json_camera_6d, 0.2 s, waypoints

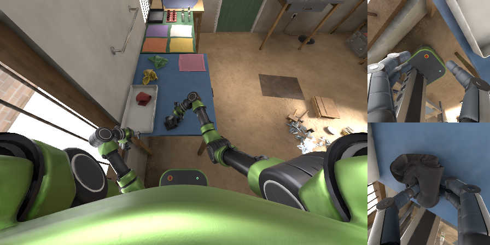R -70 -8 891, -35 56 75, 84 -17 51, 24, tips 0 -22 144, 12 20 146, -12 19 146. L -312 122 760, 0 45 89, 71 -63 32, 65, tips 0 42 146, 12 -41 147, -12 -41 147. Base. Head 0 63. Camera 1575, 0 -45 -89
{"right": {"position": [-0.070, -0.008, 0.891], "rotation": [-0.411, -0.814, 0.411, 0.843, -0.167, 0.511], "gripper": 0.024, "thumb": [0.000, -0.022, 0.144], "index": [0.012, 0.020, 0.146], "middle": [-0.012, 0.019, 0.146]}, "left": {"position": [-0.312, 0.122, 0.760], "rotation": [-0.708, -0.629, 0.320, 0.706, -0.633, 0.318], "gripper": 0.065, "thumb": [0.000, 0.042, 0.146], "index": [0.012, -0.041, 0.147], "middle": [-0.012, -0.041, 0.147]}, "base": [0.000, 0.000, 0.000], "head": [0.001, 1.101]}

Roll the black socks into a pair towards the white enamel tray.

{"right": {"position": [-0.062, -0.021, 0.888], "rotation": [-0.419, -0.811, 0.408, 0.864, -0.217, 0.454], "gripper": 0.019, "thumb": [0.000, -0.019, 0.144], "index": [0.012, 0.019, 0.146], "middle": [-0.012, 0.017, 0.146]}, "left": {"position": [-0.312, 0.122, 0.760], "rotation": [-0.708, -0.629, 0.320, 0.706, -0.632, 0.318], "gripper": 0.066, "thumb": [0.000, 0.042, 0.146], "index": [0.012, -0.041, 0.147], "middle": [-0.012, -0.040, 0.147]}, "base": [0.000, 0.000, 0.000], "head": [0.003, 1.100]}
